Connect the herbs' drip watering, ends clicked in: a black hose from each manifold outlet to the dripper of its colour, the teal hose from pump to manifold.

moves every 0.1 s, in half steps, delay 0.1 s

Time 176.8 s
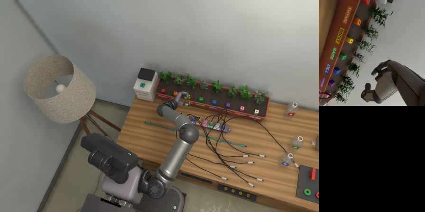C563 R494851430590544503496500600015t514520590i514559592m505537562r492534555e491789353

R573490395506518518500
R578490387507520519500e581496392
R580490384507520519500
R580492384506518522500
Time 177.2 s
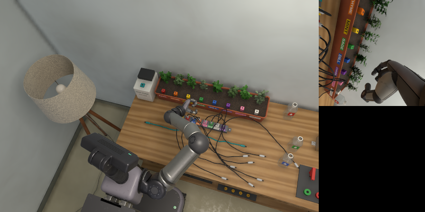C563 R505850414585552497505497600015t514520590i514559592m505537562r492534555e502786339

R580496384506518522500
R578504385506520522500e564554349
R577512386505520520500
R572520393505520520500
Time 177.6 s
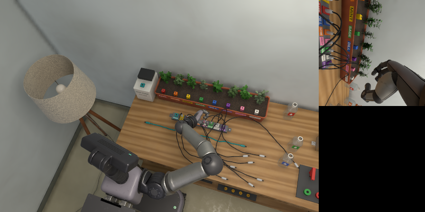C563 R518850395577563491516494599015t514520590i514559592m505537562r492534555e514790316

R563526403506518518500
R559536410507516519500e507694366
R557548411505516520500e478712376
R565560404505518520500e450694383
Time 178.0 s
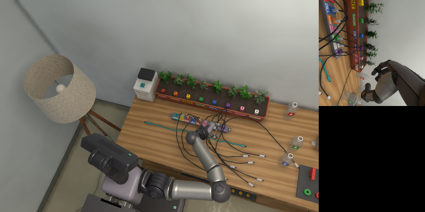C563 R530854378569571487526493596015t514520590i514559592m505537562r492534555e520812291

R570566399504520519500e435640392
R571572396504522519500e433584398
R569574397505520520500e438538406
R569576400505520520500e447504413
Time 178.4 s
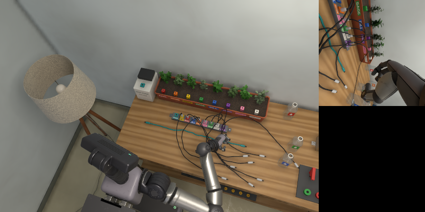C563 R540864362558580483537494593015t514520590i514559592m505537562r492534555e511839273

R569574400507520519500e454484425
R570574401507520519500e465462437
R568574402507520519500e475450450
R568574402505518520500e485442462
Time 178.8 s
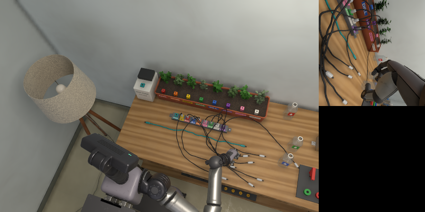C563 R551878345546587480548495588015t514520590i514559592m505537562r492534555e503838260

R566576403505518520500e492444475
R562578413506516518500e505448493
R554582429505514513500e512462505
R540582449502510508500e519478517
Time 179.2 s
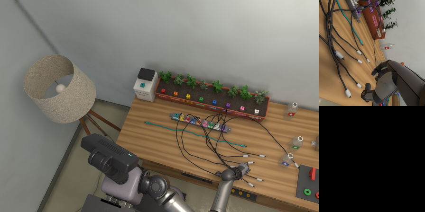C563 R562891328533592479557499582015t514520590i514559592m505537562r492534555e501829255

R526578469e519496521
R516564484e517508520
R508540493500500500500e511510515
R502520499e504508507
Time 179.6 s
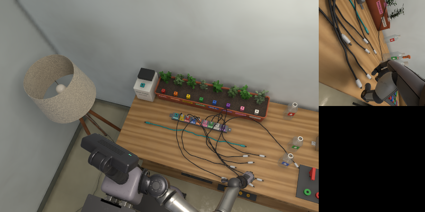C563 R568904321529593478560500580015t514520590i514559592m505537562r492534555e504827258

hold
hold
hold
hold
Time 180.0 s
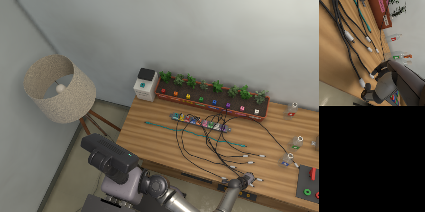C563 R568907321529593479560500580015t514520590i514559592m505537562r492534555e504828259

hold
hold
R498498504
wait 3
R508516498t501503500i501497500
R517530493t500502499i500497499
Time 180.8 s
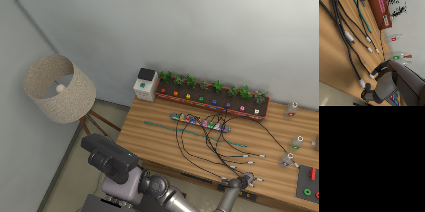C563 R568907321529593479560500580015t514520590i514559592m505537562r492534555e505828259

R522542490t501508498i501492497m500500498r500500498
R520542491500502500500t500501500i500498500m500499500r500500501
R512536493t501507498i501493497m500500498r500500499
R505528497t500498501i500502501m500500501r500500501
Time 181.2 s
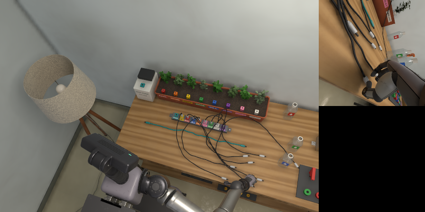C563 R571913320528593478561500580007t514525589i515553590m505536562r492534555e507829262

R500518500t500498501
Ri499504502
hold
hold
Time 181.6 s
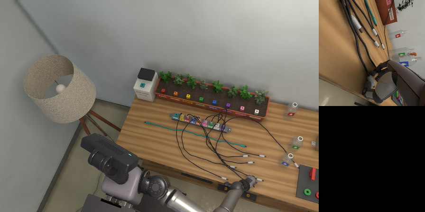C563 R572917319528593478561500579009t514524590i515555591m505537562r492534555e508830264

hold
R497498502t500505500i500496500
R495498503
Ri500495500
R495492503i500495500
R496468505t500497500i500499500
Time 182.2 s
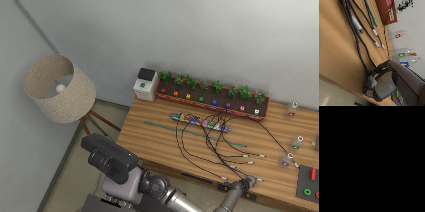C563 R572917320528593478561500579004t514528590i515552591m505537562r492534555e508830264

R492438507502500503500t501503497i501495497m500500499r500500499
R482408520508502509500t501510494i502491494m500500497r500500497e482468469
R468390537515502514500t502515492i503487492
R457382553520504518500t501513494i502489493m500500497
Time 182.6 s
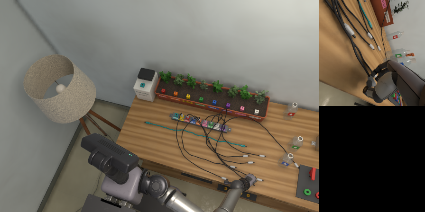C563 R570909321527594480561500579002t515528589i515549590m505537561r492534554e506827261

R450380562522504522500t502514494i503487493m500500497r500500498
R444386570523506524500r500500498
R438394576523506524500i500486492m500500497r500500498
R429406585525506523500r500500498
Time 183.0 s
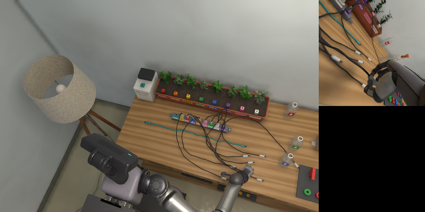C563 R563889330515598491563497577000t514530589i515549591m505537557r492534551e503823257

R424418591525504523500
R421428595525504523500m500500498r500501498
R419432599523504524500
R418436601523506524500
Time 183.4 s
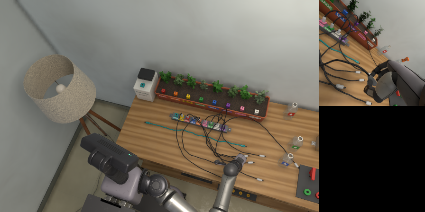C563 R551875345503600505566495575000t514530589i516549591m505537555r492534549e504823258

R418438601523506524500m500501499r500501498
R418438601525506523500
R417440600526506524500
R413446602526506524500
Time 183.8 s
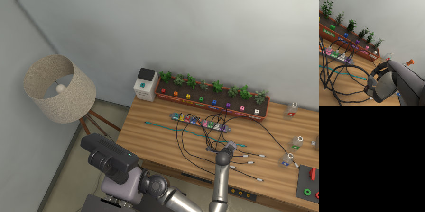C563 R537865363490598518569494572001t514530589i516549591m505537553r492536547e509823264

R413454604525506523500
R412464607525504523500
R410474608525504523500
R409482609525506523500
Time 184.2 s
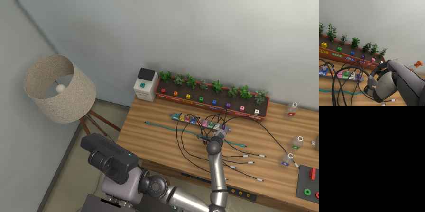C563 R523856380478592533573493568001t514530589i516549591m505538553r492536547e515822274

R407488610525506523500
R407492610526506524500
R407496610524506525500e519482607
R407502610524506525500e512490611
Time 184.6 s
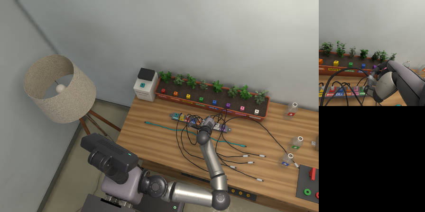C563 R508854399468583546575493565001t514530589i516549591m505538553r492536547e520818289

R405508611526506524500
R405516611526506524500
R406522608526506524500
R408528607525506523500
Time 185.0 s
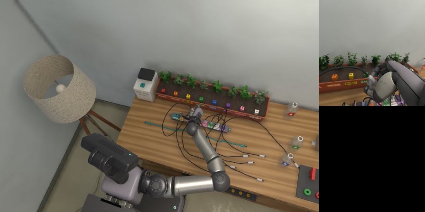C563 R493855418459571558578495562001t514530589i516549591m505538553r492536547e521816309

R407534606525506523500
R407538606526506524500e457556613
R407540606526506524500e445572608
R410542604525506523500t503513494i502486490m500500499r500501500
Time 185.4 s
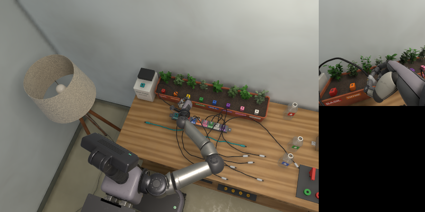C563 R478859436452556568580497559001t514530589i516549591m505538553r492536547e516821329

R412544600524506521500
R424550588520506518500
R435556575515504514500
R452558556
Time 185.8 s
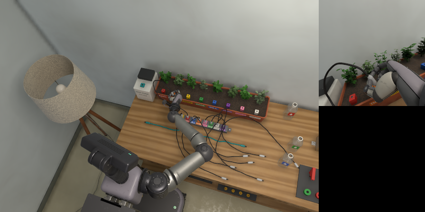C563 R463866454448541575582499557001t515530589i517549591m505538552r492537547e505834346

R466554541
R481538523
R490522511500502500500
hold
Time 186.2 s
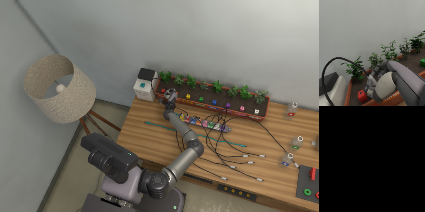C563 R457875462447536577583500556001t515530589i517549591m505538552r492537547e495841353

hold
hold
hold
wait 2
Rt504513494
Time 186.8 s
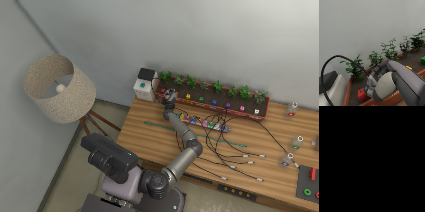C563 R456877463448536578583500556001t515530589i517549591m505538552r492537547e494842353

hold
R498498497
hold
hold
